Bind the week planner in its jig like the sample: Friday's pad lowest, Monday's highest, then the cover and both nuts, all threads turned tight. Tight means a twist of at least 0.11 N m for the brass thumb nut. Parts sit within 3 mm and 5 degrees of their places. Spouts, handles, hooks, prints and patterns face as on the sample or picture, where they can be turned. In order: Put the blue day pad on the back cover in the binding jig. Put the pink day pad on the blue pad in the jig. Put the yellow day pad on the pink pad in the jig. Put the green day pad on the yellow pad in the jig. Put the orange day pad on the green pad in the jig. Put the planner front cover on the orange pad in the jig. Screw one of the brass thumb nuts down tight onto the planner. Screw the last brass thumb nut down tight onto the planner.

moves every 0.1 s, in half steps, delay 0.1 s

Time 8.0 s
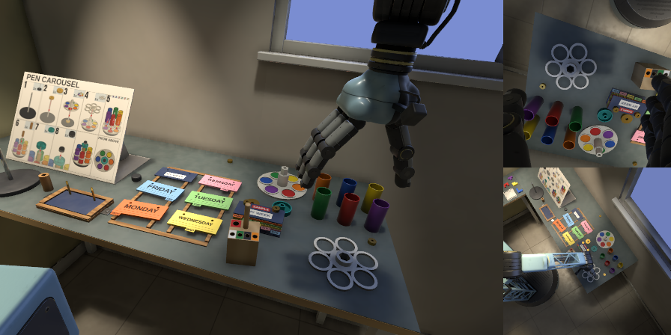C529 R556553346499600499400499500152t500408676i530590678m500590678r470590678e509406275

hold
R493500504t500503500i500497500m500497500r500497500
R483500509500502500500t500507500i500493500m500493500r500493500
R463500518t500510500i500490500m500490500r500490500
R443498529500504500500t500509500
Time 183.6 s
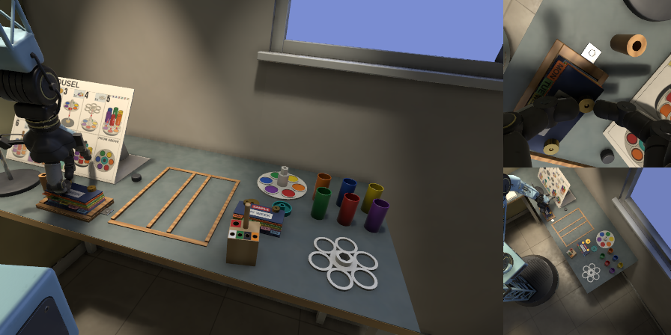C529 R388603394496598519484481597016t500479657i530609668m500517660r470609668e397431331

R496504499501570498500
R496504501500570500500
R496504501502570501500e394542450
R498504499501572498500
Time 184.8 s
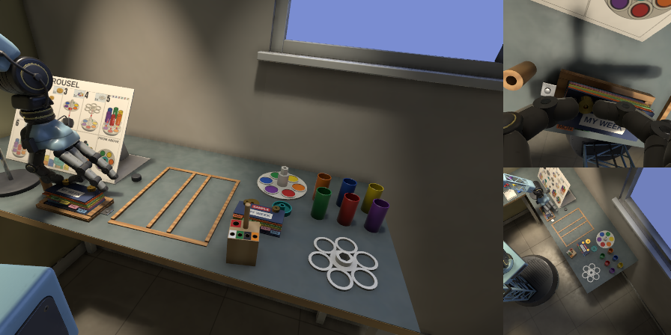C529 R388603393509600499598491484015t500478658i530610668m500517659r470610668e355455314

R501504496498590501500
R501504498498590501500
R501504498498590501500e485532502
R501504498498590501500
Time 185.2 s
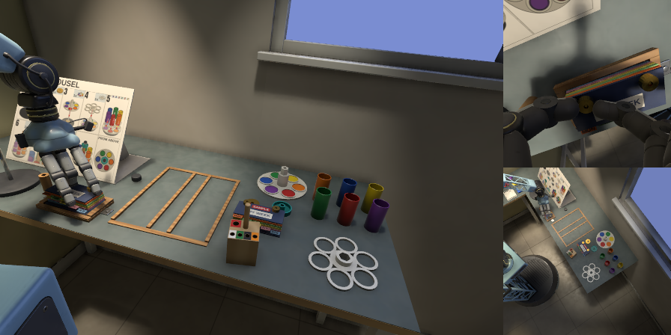C529 R388603393505600493560491420015t500478658i530610668m500517659r470610668e350462313

R501506496498592501500e485530500
R503504497498584501500e478538496
R501504496498568499500
R501504496498542499500
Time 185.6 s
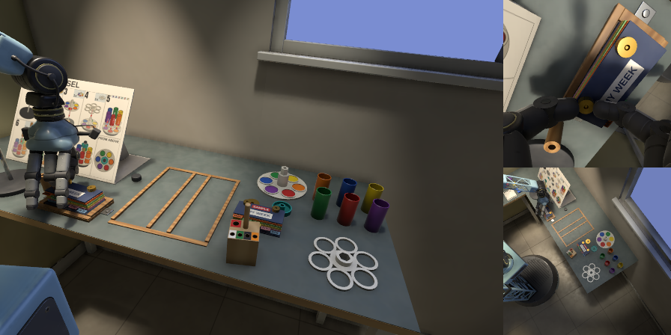C529 R388603393501600491508491401015t500478658i530610668m500517659r470610668e347469312

hold
hold
R501504498
hold
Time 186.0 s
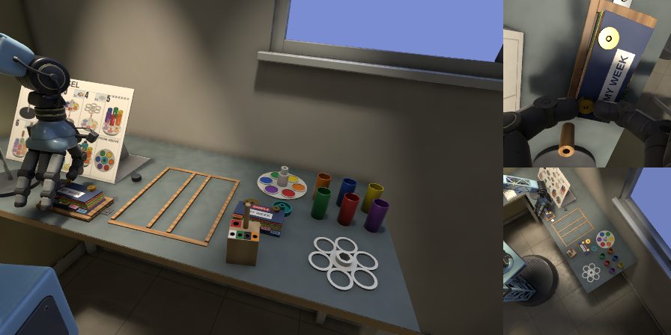C529 R388603393500600491496491401015t500478658i530610668m500517659r470610668e347469313

R501504496t500501500m500499500
R501502496t500499500m500499500
R501502496500478500500m500501500e501498498
R502502499500452500500t500499500
R501500498500428500500t500499500m500502500e504488499
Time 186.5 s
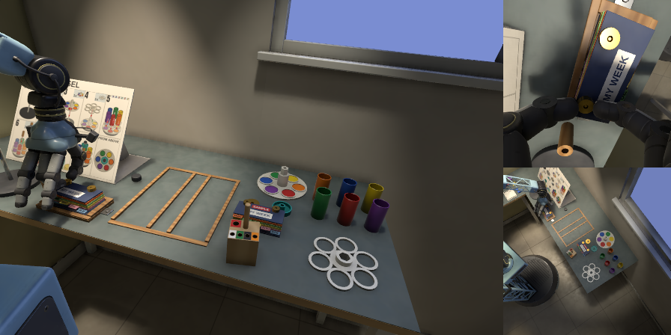C529 R388603393501600491506491401017t500477658i530610668m500517659r470610668e347468313

R502500499498412499500t500497500m500503500
R501500498501408498500m500503500
R500498500501408498500t500497500e508476494
R502496501501410498500t500499500i500504497m500502500r500504497
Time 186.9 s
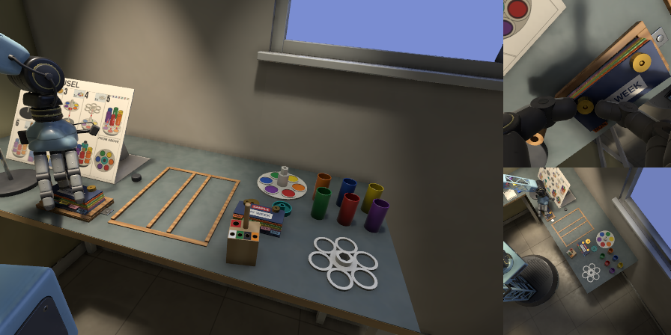C529 R388604393506600493564491424022t500475658i530610668m500520659r470610668e349463312

R500498500500410500500t500501500i500509493r500509493
R502498501500410500500t500501500i500511492r500511492e522466504
R502498501501410498500i500510493r500510493
R500498500501410498500i500507495r500507495
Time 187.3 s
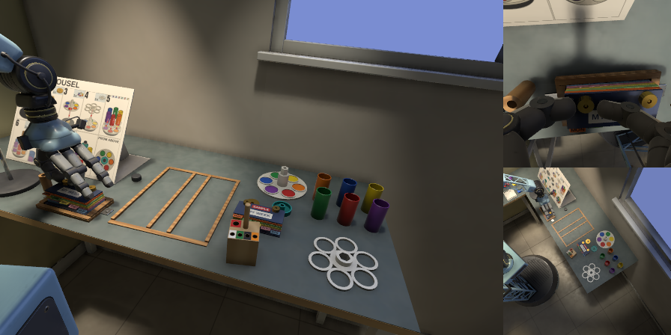C529 R389603393509600498598491481024t500475658i530619661m500522660r470619661e353456313

R499496502502406492500e521464498
R502496501504400487500r500501499
R496498499506402485500i500501499
R500498500507410490500r500501498
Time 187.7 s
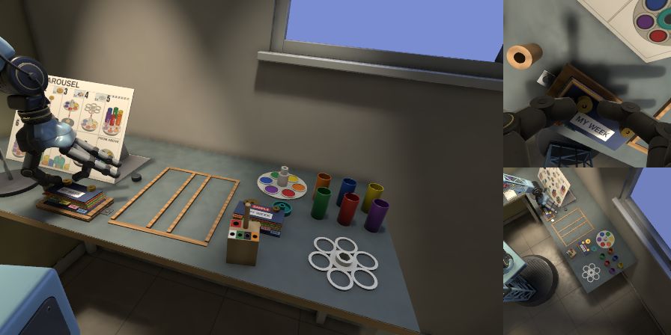C529 R388603393513599508585485550024t500475658i530623658m500522660r470623659e359448312

R502498501506416493500r500503497
R502498499503422497500e574448532
R500498500500428500500r500503497
R502498501500432500500r500505496
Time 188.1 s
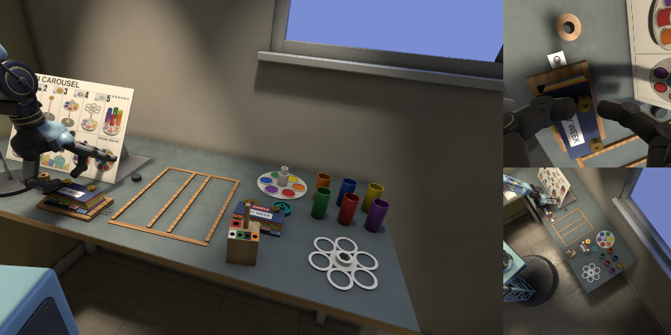C529 R388603394509598518539480590024t500475658i530623658m500522660r470622660e374437319

R502498501500434500500
R500498500500434500500r500504497
R500500500498430501500r500501499
R502502501494422500500
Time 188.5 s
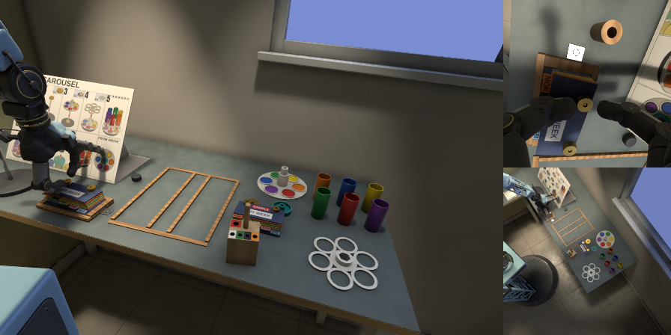C529 R388602394499598520491480597024t500475658i530623658m500522660r470626656e394431329

R502502501490414497500
R500502500487406494500
R500502500486400490500r500502498e549510533
R502504501492398491500
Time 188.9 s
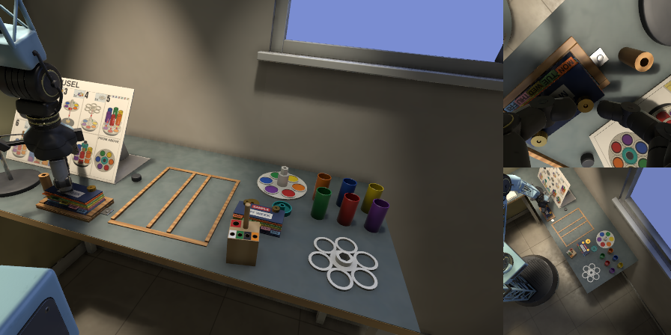C529 R387603394492599510431488572024t500475658i530623658m500522660r470623659e408431336

R501504498497396497500e558510530
R502502499498396499500
R501500498498396499500
R501500498498398499500
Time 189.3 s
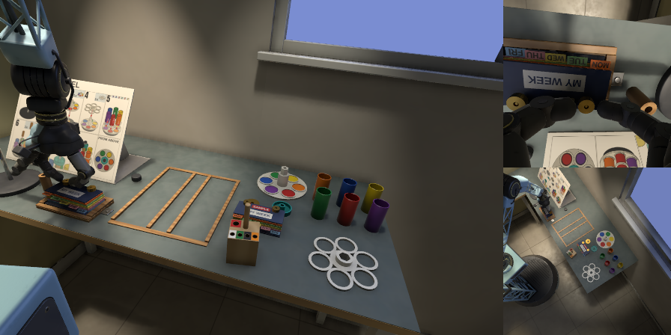C529 R388603393491600501400491502024t500475658i530623658m500522660r470623659e420433342

R500500500500398500500
R502500501500396500500
R501502498500396500500
R500500500500398500500e536518519
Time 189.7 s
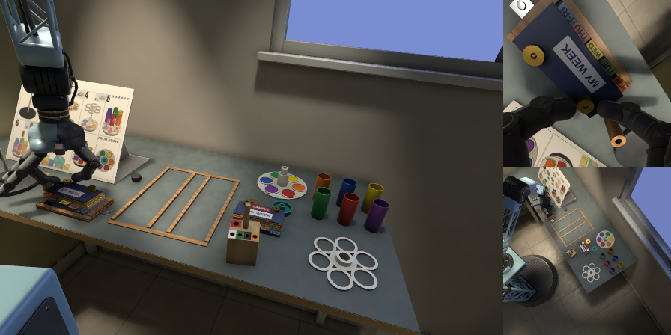C529 R388603393494600494428491431024t500475658i530623658m500522660r470623659e432437348

R501500498500398500500
R501500498501396498500
R502500501501396498500
R500500500500398500500
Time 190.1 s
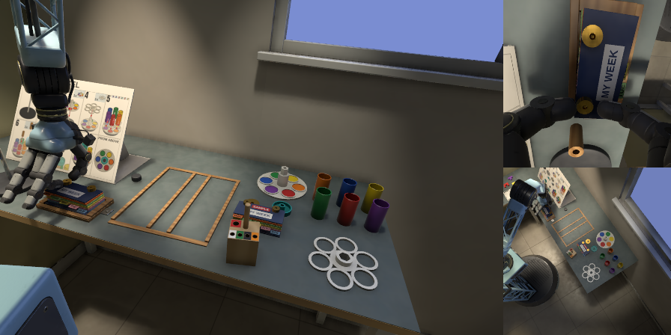C529 R388603393501600491507491401024t500475658i530623658m500522660r470623659e438441351

R501502498500400500500
R500500500501412498500
R499500498501430498500e528520512
R500500500500460500500
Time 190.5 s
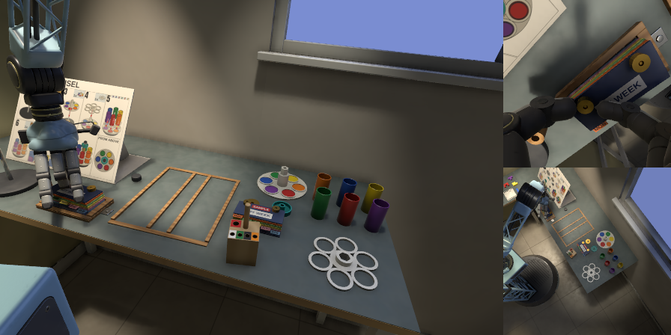C529 R388603393506600493562491422024t500475658i530623658m500522660r470623659e444445354

hold
R500500500500500500500
hold
Rt500501500m500499500r500502498
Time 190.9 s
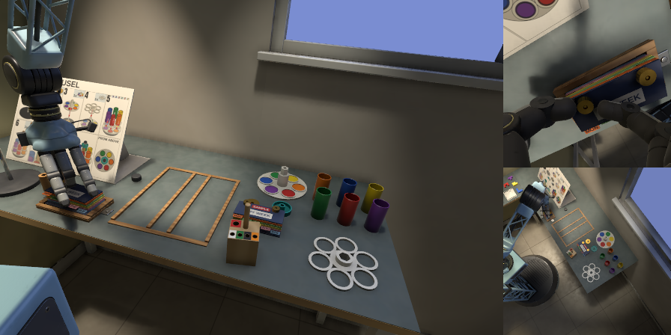C529 R388603393506600493570491430024t500475658i530623658m500522660r470623659e446446355

R500502500t500505500m500496500
R499502498
R499502498m500496500
R501502498t500498500m500496500
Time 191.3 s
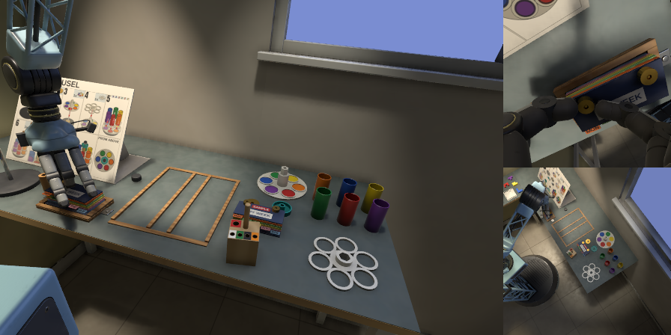C529 R388604393506600493570491429018t500478658i530623658m500519660r470622660e446446355

Rt500499500i500501499m500499500
R500502500500502500500t500501499i500498502m500498499r500499500
R500500500500522500500t500503499i500496503m500498499r500497502
R500500500500548500500i500495504r500497502
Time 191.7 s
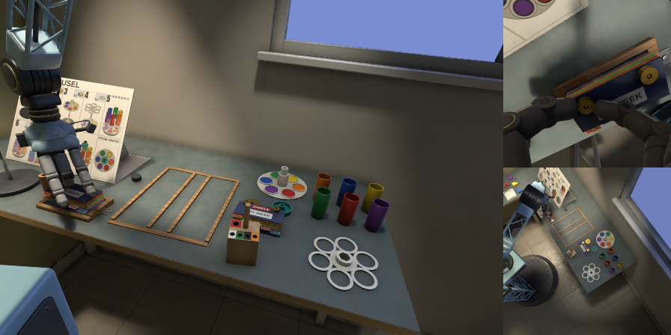C529 R388604393506600493562491422017t500478657i530619662m500518660r470616664e445446355

R500500500500574500500r500499500
R500500500499592502500i500499500
R500500500499600502500r500503497
R500500500500602500500
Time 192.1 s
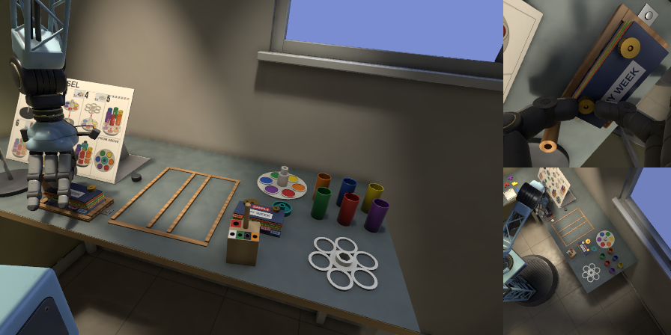C529 R388604393500600491508491401017t500478657i530612668m500518660r470611668e441443353

R501500498500602500500
R501500498499600502500
R500500500499600502500
R500500500499600502500
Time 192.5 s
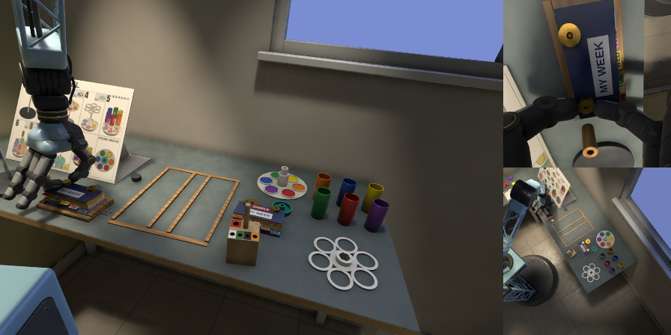C529 R388604393494600493437491423017t500478657i530611668m500518660r470610669e435439349

R500500500500600500500
R500500500500602500500
R500500500500602500500
R500500500499600502500
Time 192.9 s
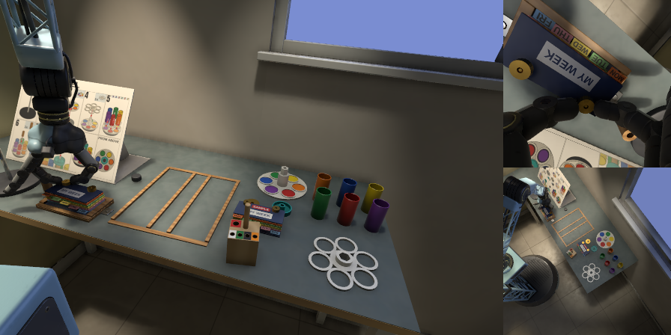C529 R388604393491600499401491488017t500478657i530610668m500518660r470610669e425434345

R500500500499600502500e435486472
R500500500500600500500
R498500499501600502500m500497499
R498500499507600506500
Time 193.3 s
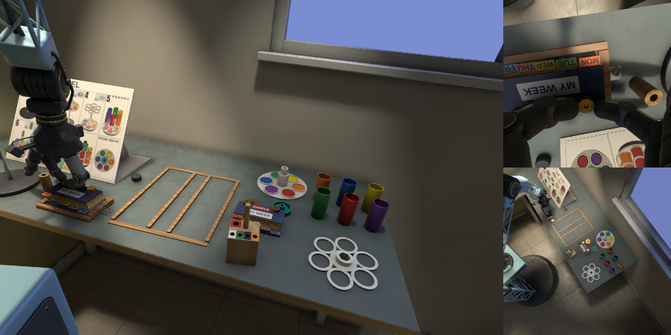C529 R388604394492599507426489566016t500478657i530610669m500518660r470610669e412432339

R501502498510600509500
R497502497512600510500
R497502497509588505500
R496502499506574502500
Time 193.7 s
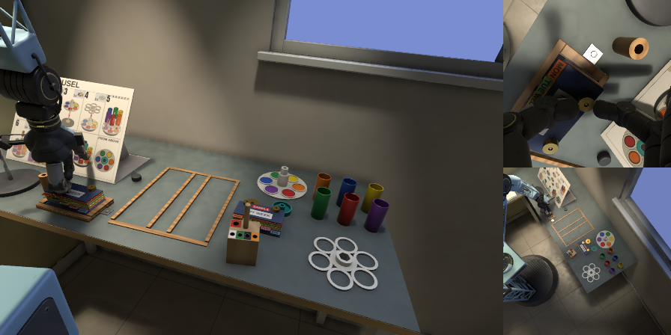C529 R388604394495598518479482596015t500478657i530610669m500517659r470610669e400430332

R496504501504568499500
R496504501502568499500
R496504501501566498500t500502500
R496506501501568498500
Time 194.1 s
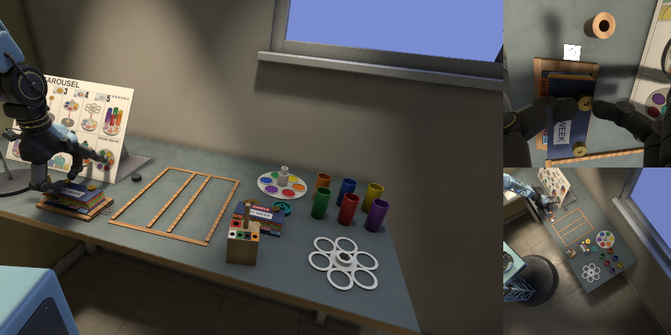C529 R389603393505598519529481594015t500478657i530610669m500516659r470610669e380435323

R496506501500574500500
R496506501498582499500
R498506501498580501500
R498504501496570505500
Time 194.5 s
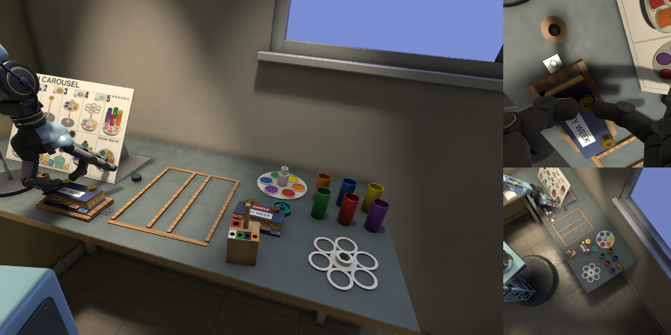C529 R388603393514598512576482563015t500478657i530610669m500517659r470610669e361445314

R500504500496546505500
hold
R501504498498502499500
hold
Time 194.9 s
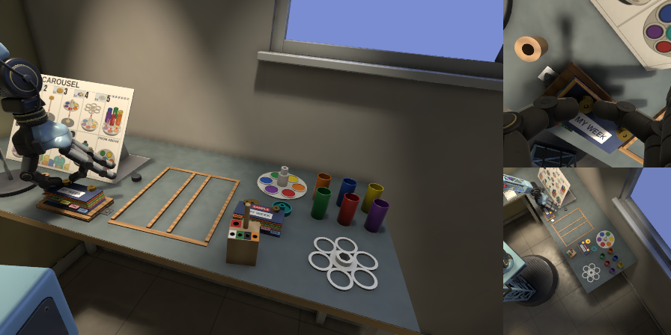C529 R388603393513599508588485545015t500479658i530610669m500517659r470610669e359449313

Ri500505496r500505496
Rt500501500i500503498m500499500r500503498
Rt500499500i500501500m500500501r500501500
R502502499m500501500
R501500498t500499500
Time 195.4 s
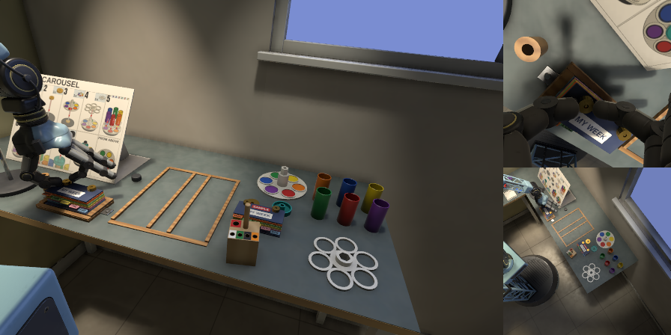C529 R388603393513599508588485545016t500478658i530611668m500517659r470611668e359449313

R501498498501482498500t500499500i500498501m500502500r500498501e501494496
R500496500504458495500t500498500i500497502m500502500r500497502
R500496500504436493500t500497500i500497502m500503500r500497502
R502498501504422495500i500500501m500503500r500500501
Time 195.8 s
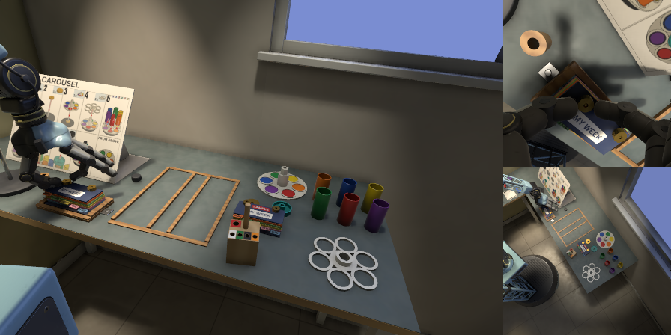C529 R388603393514598512576482562019t500476658i530609669m500519659r470609670e362445313

R502498501503418497500t500499500i500510493r500510493
R502496501501422498500i500512491m500502501r500512491
R498496499500428500500i500511491r500511491
R500498500500432500500i500508493r500508493
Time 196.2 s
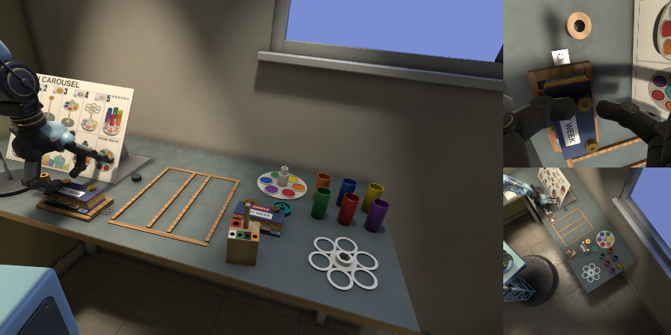C529 R388603394505598520522480595024t500475658i530618663m500522660r470618663e380434322

R502498501500434500500i500505496r500505496
R500500500498434501500i500505496m500501500r500505496
R500502500496434501500i500505496r500505496
R502502501494434498500r500503497
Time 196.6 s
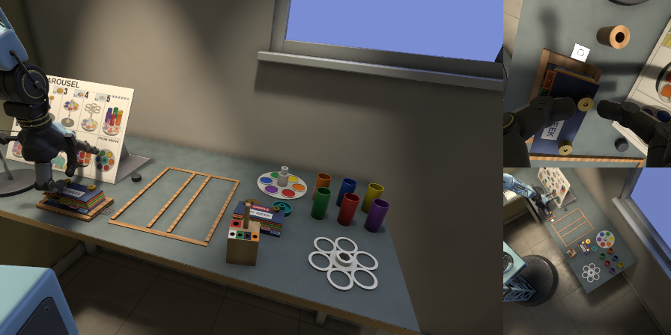C529 R388603394497598520480480596024t500475658i530622659m500522660r470622659e399430331

R501502498493438496500
R500504500489462495500
R500504500485486495500
R498502499488498497500e479510500
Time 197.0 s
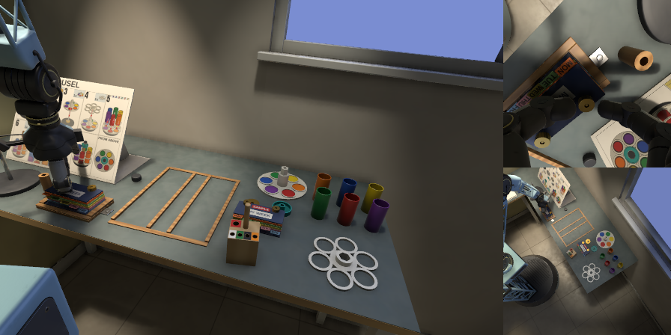C529 R388603394494599511446487583025t500475658i530624657m500523660r470624657e405431335

hold
hold
hold
R500502500497500497500t500502500m500499500
